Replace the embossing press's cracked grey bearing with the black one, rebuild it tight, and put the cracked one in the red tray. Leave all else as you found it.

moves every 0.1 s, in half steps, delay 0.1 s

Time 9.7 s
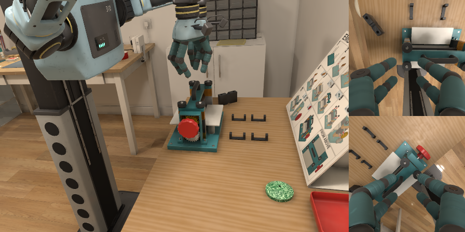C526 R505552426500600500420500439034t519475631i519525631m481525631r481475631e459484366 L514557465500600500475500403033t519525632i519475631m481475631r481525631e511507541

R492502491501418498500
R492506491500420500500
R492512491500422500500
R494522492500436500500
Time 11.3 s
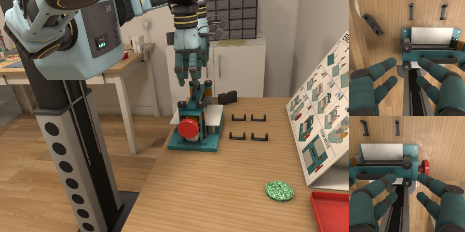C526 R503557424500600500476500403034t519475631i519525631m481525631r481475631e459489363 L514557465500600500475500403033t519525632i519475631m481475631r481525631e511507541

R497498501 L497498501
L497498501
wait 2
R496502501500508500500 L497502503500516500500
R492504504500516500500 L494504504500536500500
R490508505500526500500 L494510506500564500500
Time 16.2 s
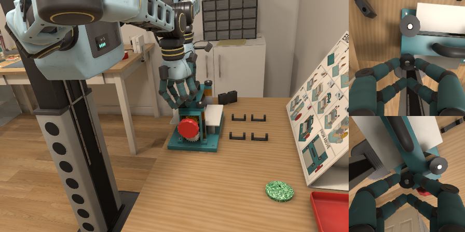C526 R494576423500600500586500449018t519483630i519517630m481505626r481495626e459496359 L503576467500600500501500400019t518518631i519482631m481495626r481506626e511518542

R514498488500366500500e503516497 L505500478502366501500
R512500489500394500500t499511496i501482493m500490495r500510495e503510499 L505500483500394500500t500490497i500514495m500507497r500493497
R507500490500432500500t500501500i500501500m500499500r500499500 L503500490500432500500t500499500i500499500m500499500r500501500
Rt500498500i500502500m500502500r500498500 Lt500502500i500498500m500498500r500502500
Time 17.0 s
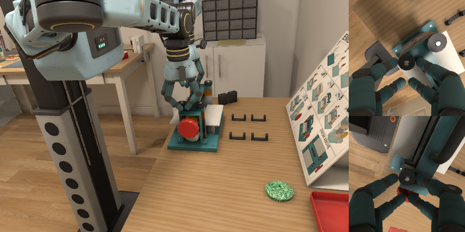C526 R497576421499600501599501514032t519476630i519524631m481513628r481486628e459498358 L504576464500600500563500423032t518525631i519476631m481486628r481514628e512519540

R489498503498558499500t500499501i500501500m500510503r500490503 L493498510500558500500i500499500m500490503r500509503
R482498505498600499500m500507502r500494502 L491498516500600500500r500506502
R479498506500630500500r500496501e496486501 L493500521500632500500m500496501
R478498510500648500500e499484504 L495500522500648500500
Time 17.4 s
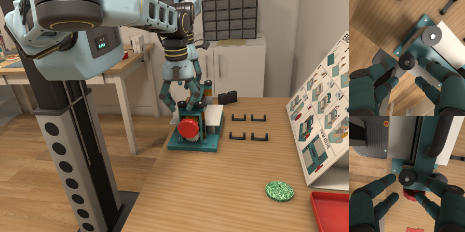C526 R495576421500600500596500472034t519475631i519525631m481523631r481477631e458497358 L503576466500600500525500403034t519526631i519475631m481476631r481523631e511518541

R479500514500656500500e502484507 L501500523500656500500
R482500517500660500500m500501500e506484513 L505498523500658500500r500501500
R487500521500660500500e511482518 L510498522500660500500
R490498524500660500500e514482521 L513498519500660500500
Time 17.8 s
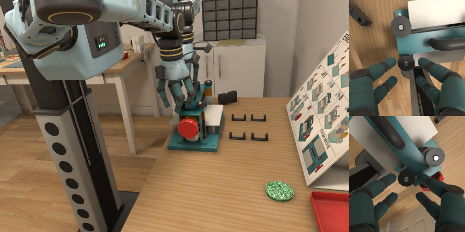C526 R492576424500600500540500409034t519475631i519525631m481524631r481476631e459494360 L504575469500600500443500418034t519526631i519475631m481475631r481524631e510518545

R496498526500660500500e516484522 L518500516500660500500
R500498525500660500500e517482526 L520500511500660500500
R505498523500660500500e517482526 L522500505500660500500
R510498520502654501500e515482526 L521498500500656500500
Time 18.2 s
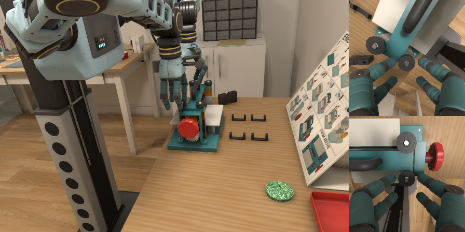C526 R492575428500600500455500411034t519475631i519525631m481525631r481476631e461491364 L507576471500600500400500492034t519526631i519475631m481475631r481525631e509517547

R512500514502646501500e512482523 L520498496500646500500
R512500510500616500500t500506500i500495500m500496500r500504500e510488520 L514498494500616500500t500495500i500505500m500504500r500495500
R506500506500572500500e506492513 L508498494500572500500
R503498503m500496500r500504500 Lt500495500i500505500m500504500
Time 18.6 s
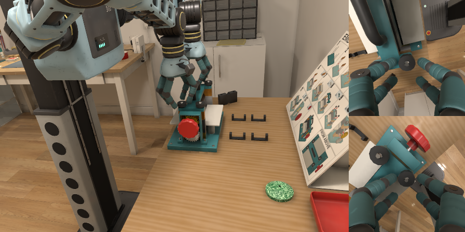C526 R494576430500600500409500459027t519479631i519522631m481523631r481478631e463489367 L510576470500600500418500557028t519522631i519478631m481477631r481522631e510517546

R499498502500512500500t500501499i500499500m500499500r500501500 Lt500499500i500501500m500502500r500499500
R496498499500482500500t500506498i500493498m500493498r500507498 L495500503498482499500t500492497i500512496m500511496r500489496
R489500494500442500500t500512495i500484494m500484494r500516494 L490500505498442499500t500483493i500525489m500524490r500476489
R484500491500400500500t500517493i500475489m500476490r500524490 L484500505500400500500t500485494i500522490m500521491r500479491
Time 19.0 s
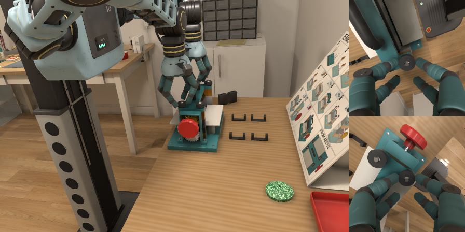C526 R494575430500600500411500455022t519481631i519519630m481516629r481484629e463489367 L509576471500600500415500553022t519519630i519481630m481487628r481512628e510517547

R483498486500370500500t500517493i500475489m500480491r500520491 L479498506500370500500t500488496i500520492m500512495r500488495
R485498482500352500500t500514494i500479491m500491496r500509496e487516475 L476498503500352500500i500520492m500505498
R488498477501344498500t500511496i500483493m500498499r500502499e483516474 L475498500500344500500t500488496
R493498477501342498500t500509497i500487495m500501501r500499501e483516476 L475498494500340500500t500487495i500521491m500506497
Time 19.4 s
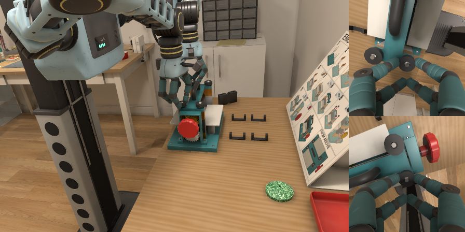C526 R492576427499600500466500406020t519482630i519518630m481506626r481494626e461492363 L506576471500600500402500481021t519519630i519481630m481493626r481506625e509518547

R497498476501340498500t500507498i500490497m500503502r500497502e483518476 L476498488500340500500r500494497e505500485
R504498476501340498500i500491497m500504502r500496502e486518479 L480498485500340500500t499488496i500519492m500505498r500495498e509500480
R507500477499340497500t500506498i500492497m500504501r500496501e489518482 L483498482500340500500t499489497i500518493m500504499r500496499e509500478
R512500481498340499500t500505499i500493498m500504501r500496501e495518488 L486498479500340500500r500497499e506502475
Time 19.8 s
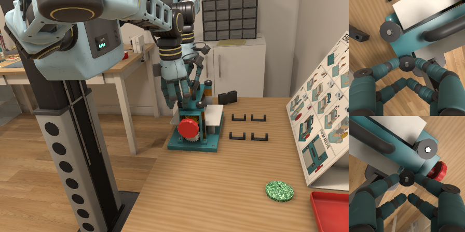C526 R492575423500600501551501414021t519481630i519519630m481510627r481491627e458495359 L504576469501600500453500412021t518519630i519481630m481493626r481506626e510518545

R516500484498340499500i500494498m500504501r500496501e499516491 L491498476500340500500t500490497i500517494m500503499e508504475
R518498489500346500500t499507498i500491497m500499500r500501500e501514496 L497498476499346502500t500491497i500516494m500502499r500498499e506504475
R519500493500354500500t499509497i500489496m500497499r500503499 L500498479500354500500t500492497i500514495m500499500r500501500
R516500497501384498500t500504498i500494498m500498499r500502499 L502498482500384500500t500496499i500507498m500499500r500501500
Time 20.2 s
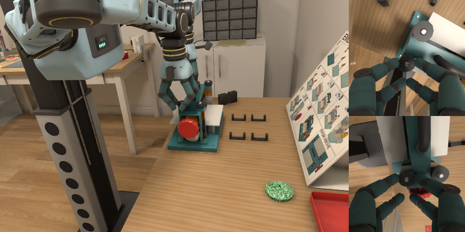C526 R495575421500600500598500482021t519481631i519519630m481511628r481489628e458497358 L503576465500600500536500407022t518519630i519481630m481493627r481506626e511518541

R509500499501426498500t501500500i500501500m500501500r500499500 L500498487500426500500t500499500i500501500m500501500r500499500
Rt501497500i500502500m500504501r500496501 Lt500502500i500498500m500499500r500501500
Rt500496500i500504500m500506501r500494501 L497500497t500504500i500496500m500497500r500503500
Rt500496500i500504500m500506501r500494501 Lt500504499i500496499m500496500r500505500
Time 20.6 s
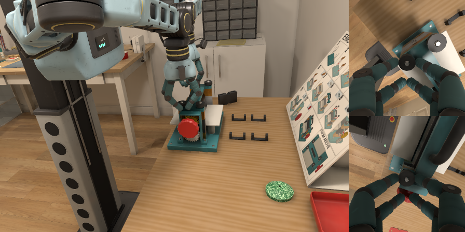C526 R497576421500600501599500514026t519479630i519521630m481513628r481487628e459498358 L504575464500600500563500423027t518522630i519478631m481491627r481508626e512519539

Lt500503500i500497500m500496500r500504500
Rm500506501r500493501 Lt500501500i500499500m500491502r500509502
Rt499499501i500501501m500507502r500493502 Lt500500501i500499501m500489504r500511504
R497498501500506500500m500507502r500493502 L497498501498506499500t500500501m500489504r500511504
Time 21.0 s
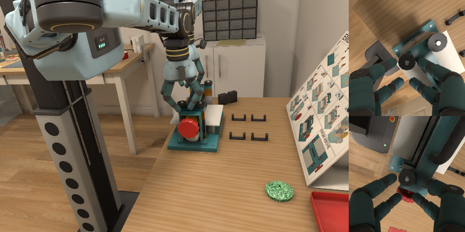C526 R497576421500600501599500515032t519476631i519524630m481519629r481481629e459498358 L504576464500600500563500423032t518524630i519476631m481484628r481516628e512519539

R491498501500540500500i500501501r500495502 L496498507498540499500r500508503
R485498501499580502500m500503501 L492498512500580500500t500501500m500495501r500505501
R480498504499618502500e499486504 L492498518500618500500r500503501
R479498508499640502500e500482506 L493498523500640500500
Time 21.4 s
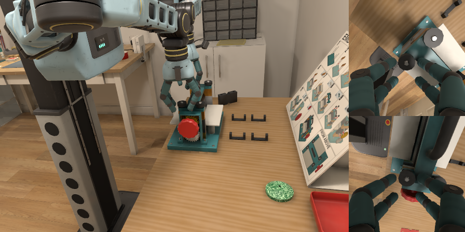C526 R495575421500600500598500481033t518475631i519525631m481524631r481476631e458498358 L503575465500600500534500406033t518525631i519475631m481476631r481523631e511519541

R479500514500652500500r500499500e503484509 L496500524500652500500r500502500
R480500517500658500500m500501500e505484512 L501500523500658500500r500501500
R483498520500660500500e508484515 L507500523500660500500
R487498521500660500500e511482518 L512498521500660500500
